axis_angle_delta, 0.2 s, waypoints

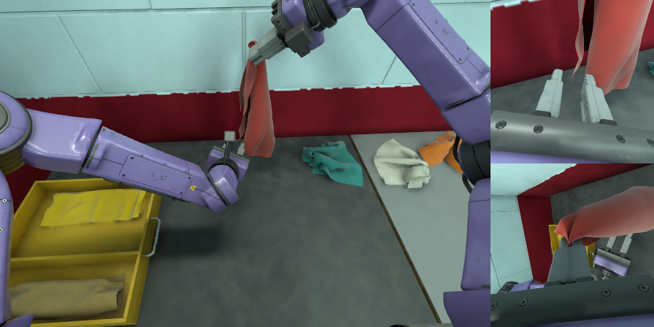R 583 -50 418, 25 71 -66, 10 -69 -71, 3. L 563 4 168, 91 -18 -36, -29 -92 -28, 28. Base. Head -3 52. Camera 126 -4 641, 62 -3 -78, -5 -100 0

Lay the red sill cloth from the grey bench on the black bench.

right position: 0.0 0.0 0.0; gripper: 0.5
left position: 2.9 -0.7 -0.7; rotation: -0.74 -0.29 -0.61 0.1; gripper: 2.4
base: 0.0 0.0 0.0
head: -0.1 0.0
